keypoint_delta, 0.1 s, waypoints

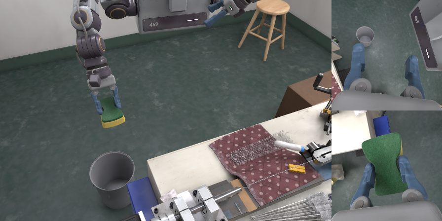R -171 555 553, 20 87 -45, -91 0 -41, 37. L 139 391 794, -72 65 23, 23 -9 97, 72. Base. Camera 1512, 0 72 70, 100 0 0

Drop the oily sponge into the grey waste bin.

R501499498495500498503500502 L501499499500501499500501499 B477499473
